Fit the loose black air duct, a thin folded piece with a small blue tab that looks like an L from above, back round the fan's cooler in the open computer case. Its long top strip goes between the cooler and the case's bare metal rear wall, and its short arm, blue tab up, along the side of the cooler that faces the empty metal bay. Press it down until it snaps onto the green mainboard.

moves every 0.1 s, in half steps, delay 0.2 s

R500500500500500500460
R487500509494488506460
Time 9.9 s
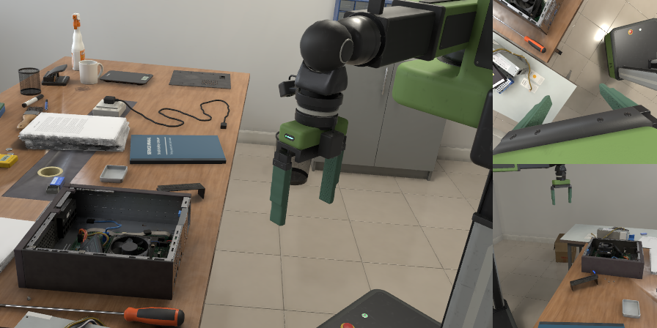C524 R530605438500600500573500569110e547538457

R465498522487468515460
R435494544480442527460
R410484562477416542465
R393474579479400553500
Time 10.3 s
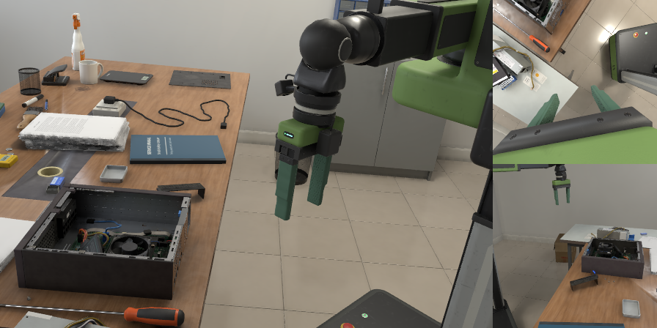C524 R528605439496600496566505575067e547538459

R386464590488392565500
R386456598499392572500
R387448604511394577500
R391444609523398581500
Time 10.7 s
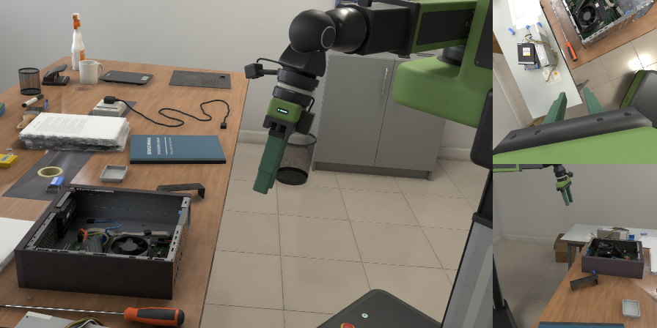C524 R512601451476595478516526595039e547538479

R393442615533402582500
R398442621545406581500
R402442625555410581500
R406446630565414578500
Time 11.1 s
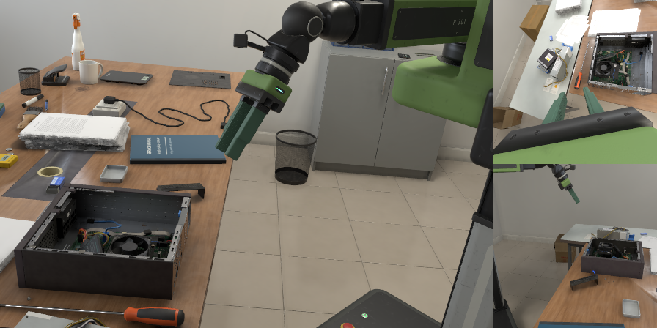C524 R495593468453582468455509589039e547538501

R410452632575418573500
R413460636583422569500
R417468640590426562500
R423478645596426554500
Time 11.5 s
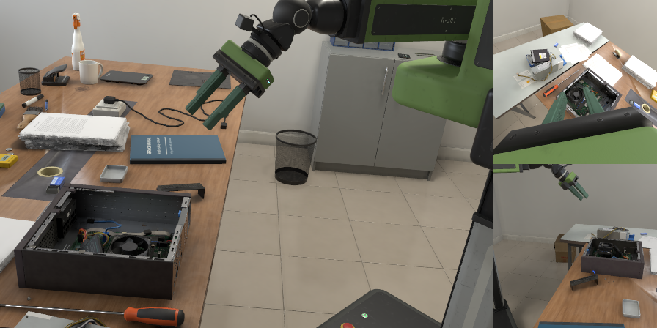C524 R481585488437571468427459554039e546538518

R434486649601428545500
R445492644599432538500
R457496633592440530500
R469498608576452523500
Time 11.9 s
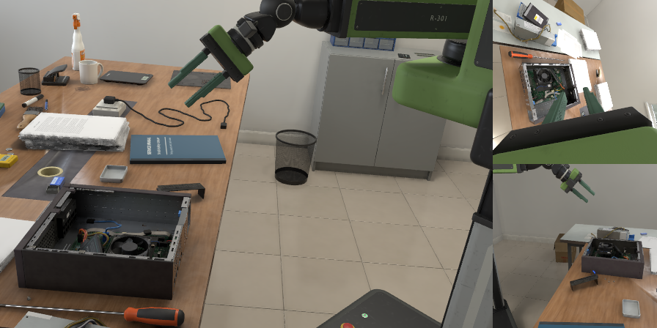C524 R469582510429566476434426494039e542538533

R479500578555468514500
R489500547533480508500
hold
hold
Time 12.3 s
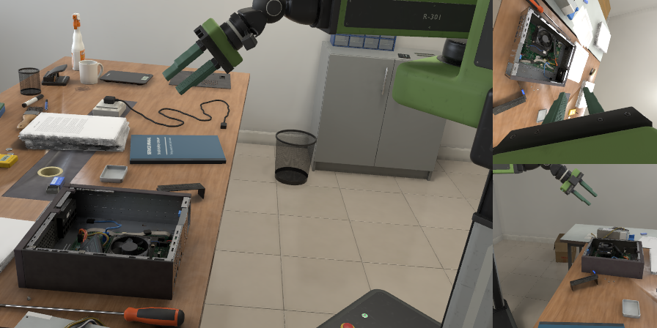C524 R465581527426565483450430450039e539538543

hold
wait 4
R498502500
R498510500e500512498
R498524500e500524498
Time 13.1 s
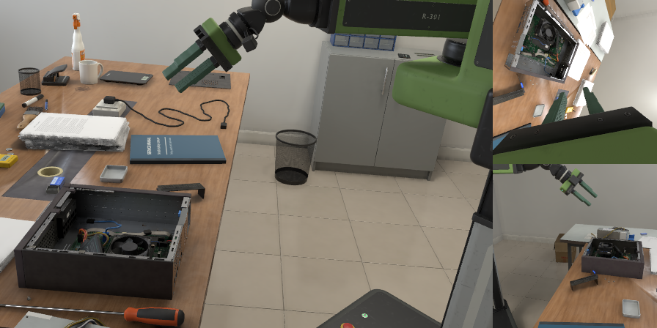C524 R464581529426565484452431446039e538538545

R500540500e502540498
R500554500e500550498
R500566500e496558498
R500574500e494562498
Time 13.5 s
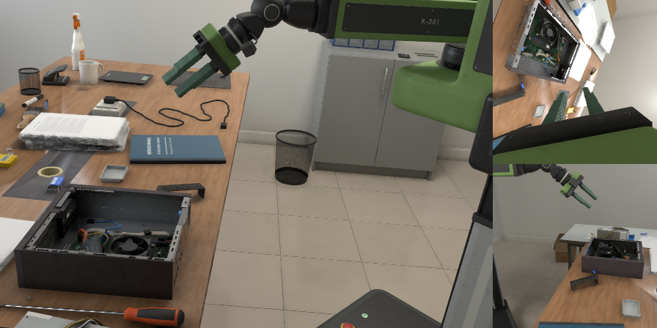C524 R464585529426565484451431446039e538540545

R500572500e496562498
R500572500e496562498
R500568500e500562498
R500570500e498562498
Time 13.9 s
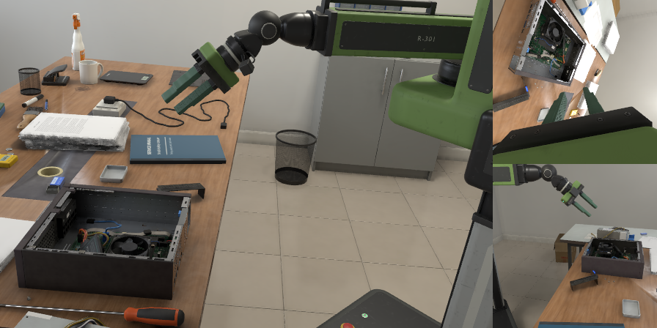C524 R464595529427566484451432446039e538550545

R500568502e500562498
R500568502e500562500
R500570502e498562498
R500568500e500562498
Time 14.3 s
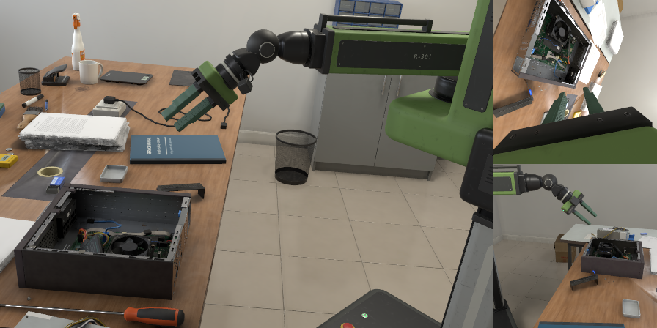C524 R464606529427567484450432445039e538560545

R500568500e500562498
R500568500e500562498
R500568500e500562498
R500568500e500562498
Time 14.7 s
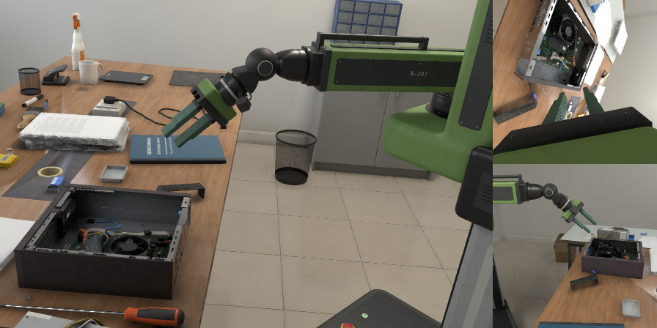C524 R464616529427567484450432445039e538570545

R500564500e502562498
R500556500e504562500
R500546500e506552500
R500530500e504534500
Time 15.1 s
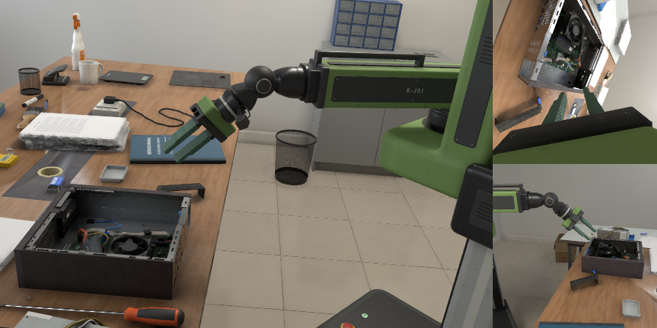C524 R464625529427566484451432446039e538580545

hold
hold
hold
hold
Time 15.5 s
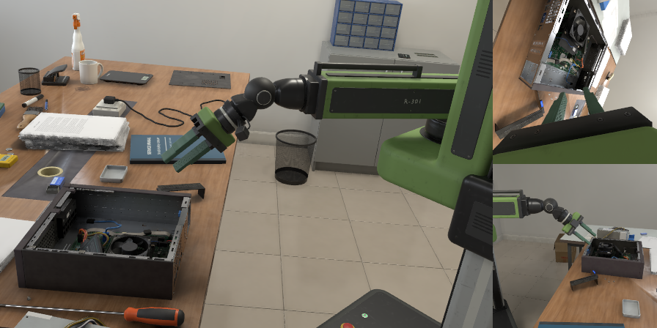C524 R464630529426565484452431446039e538586545

R491518517501504490500
R482536535503506480500
R470560558504510464500
R463576573505512452500
R463582579506514443500
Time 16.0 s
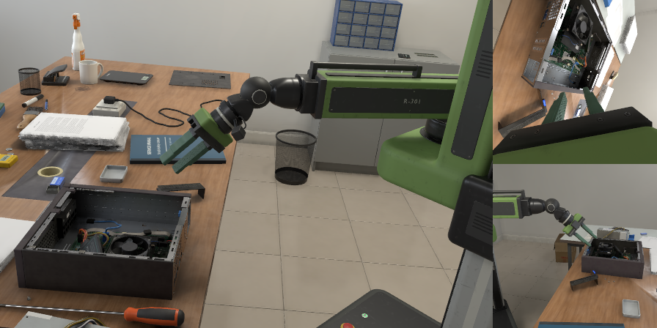C524 R463633531430570485447435446039e536586545

R467578578506514437500
R477570572506512435500
R482558563504510436500
R489546549504506442500
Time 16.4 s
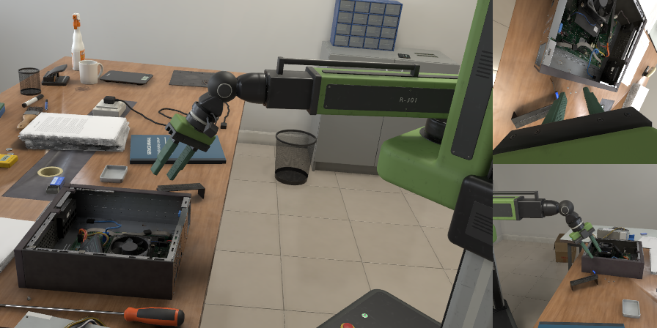C524 R457645543452587491427455449039e517587551

R494532536503504448500
R499520522503502460500
R501510514502502472500
hold
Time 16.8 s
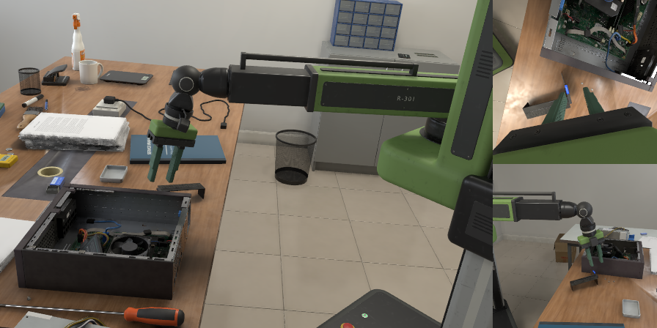C524 R456652551481598494415480451039e495587556

hold
hold
hold
hold
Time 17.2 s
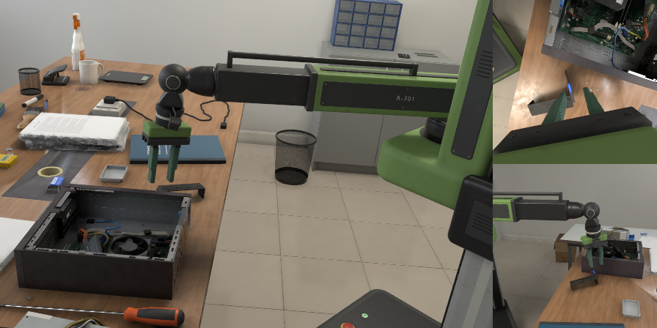C524 R456653552490599494413489452039e488587557

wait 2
R508500497500498500500
R514500497
R514500497
R510500499500498500500
hold
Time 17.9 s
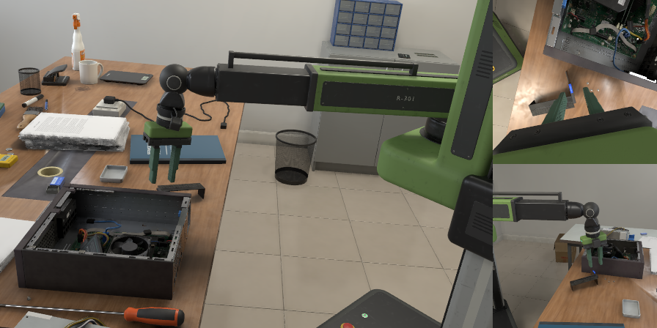C524 R457653552490599495413489451039e488587557

hold
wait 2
R500510500e500510500
R500528500e500528500
R498548500e498546498
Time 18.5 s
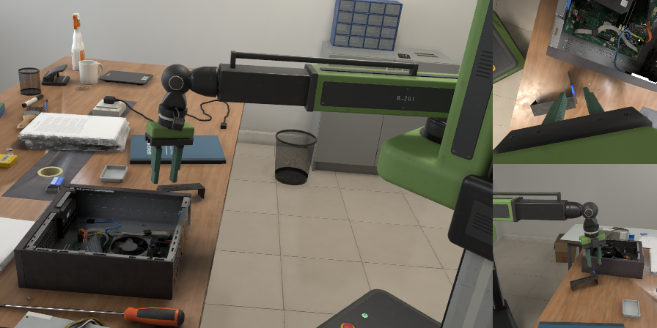C524 R458653551490599494414489451039e489587557

R498560500e498558498
R500562500e500562500
R500552500e500552500
hold
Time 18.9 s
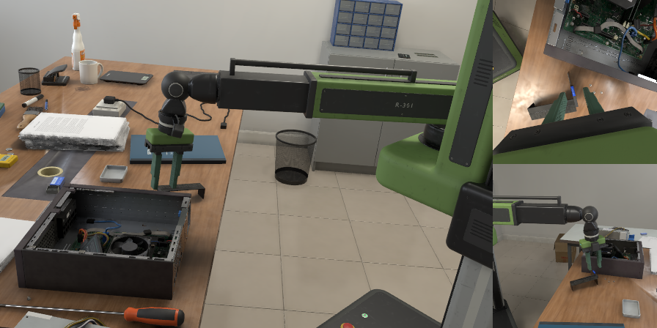C524 R458659551490599494414489451039e489592557

hold
R500504500
hold
hold
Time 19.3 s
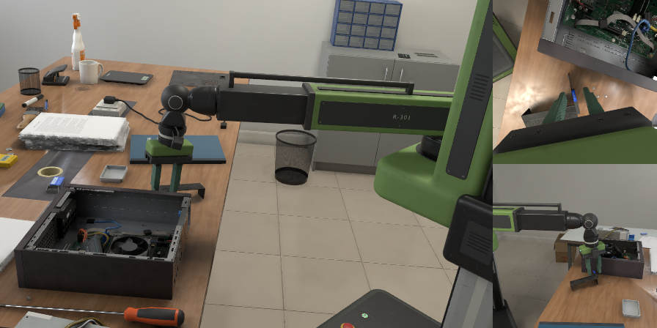C524 R458665551490599494414489451039e489599557

hold
R500500500500500500461
hold
hold
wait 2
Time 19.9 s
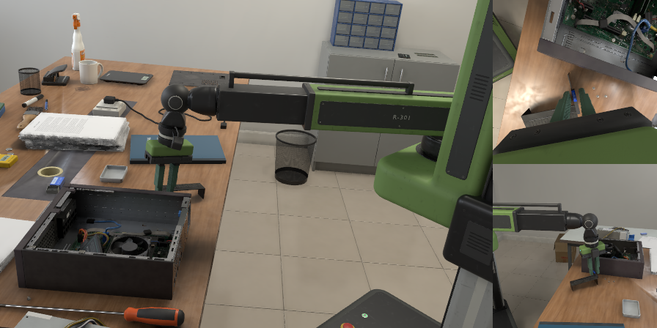C524 R458665551490599494414489451014e489599557

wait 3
R500498502
R500486502e502486500
R500470502e502470500
R500450500e502454500
R500432500e504444500
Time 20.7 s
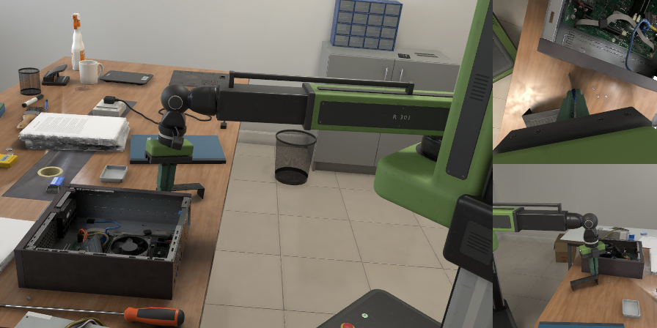C524 R458665552490599494414489451006e489598557

R500424500e504438500
R500424500e504438500
R500424500e502438500
R500424500e502438500
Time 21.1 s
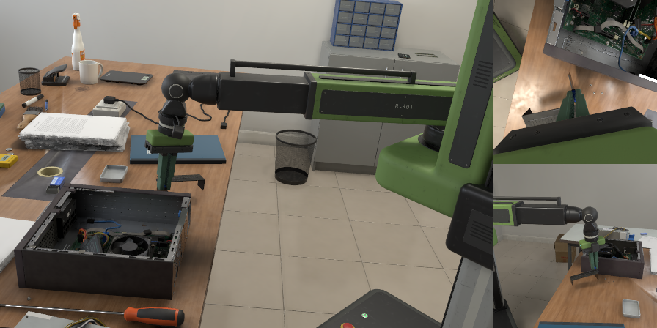C524 R458657552490599494414488451006e490590557

R500424500e502438500
R500426500e500438498
R500434500e498438498
R500450500e498450496
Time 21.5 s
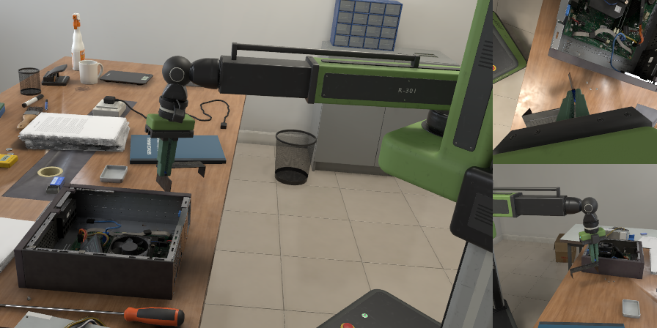C524 R458647551490599494414488451006e490580557

hold
hold
hold
hold
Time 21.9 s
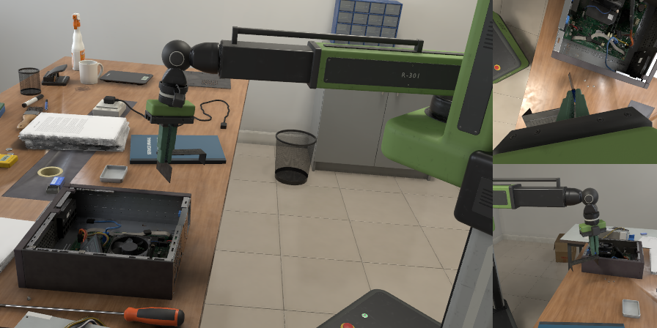C524 R458638551490599494414489451006e489572557

R499500488500516500500
R496500474500534498500
R495500454498558496500
R492500442498574496500
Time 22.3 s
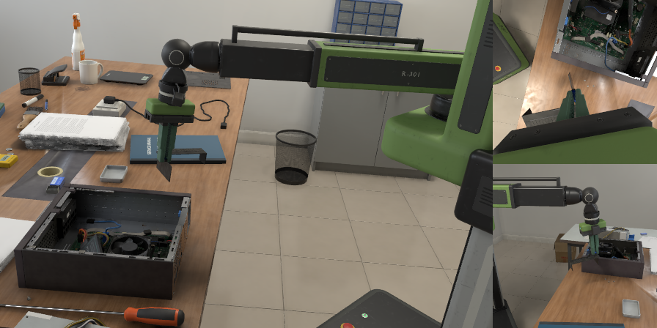C524 R458638551490599495412489454006e489572556

R494500432498586496500
R493500428498590496500
R495500428496592496500
R495500426496592494500
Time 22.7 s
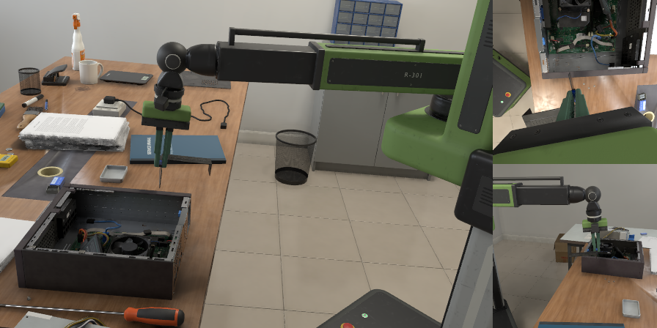C524 R457638542491600498401491491006e488572548

R497500426496592494500
R497500426496594494500
R499500426496594496500
R501500426496594496500
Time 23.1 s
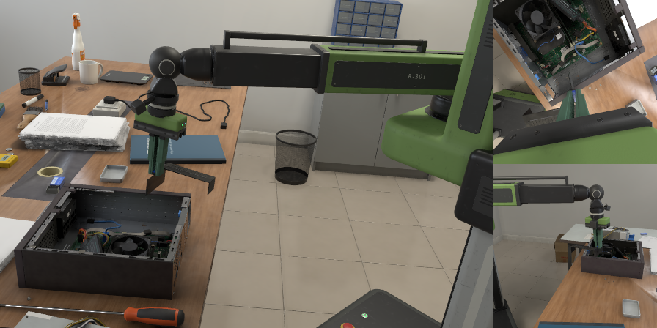C524 R456638531493600500408494539006e486572537

R503500424496592496500
R503500424496592494500
R505500424496592494500
R505500426496592494500
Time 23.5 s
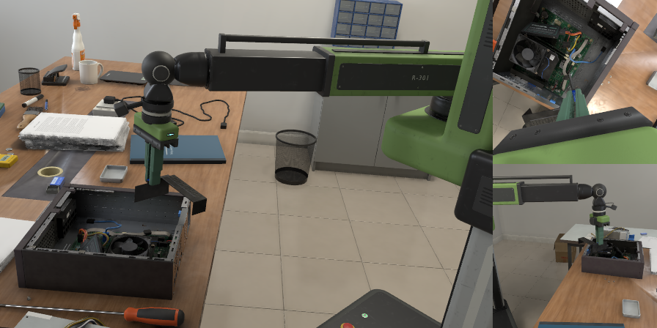C524 R456639519495600501438496579006e484572526

R507500429498586496500
R506500437498576496500
R505500454498556496500
R504500470498538498500
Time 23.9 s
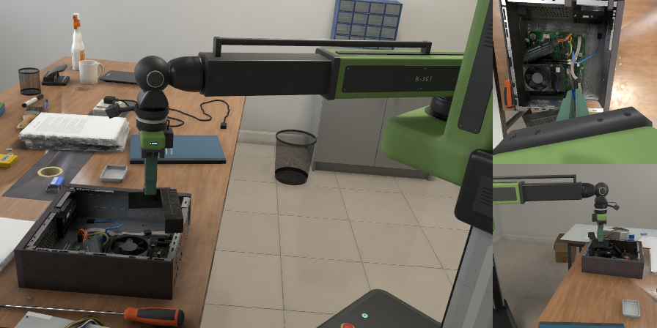C524 R457639507498600501482499598006e482572516

hold
R501500492498510500500
hold
hold
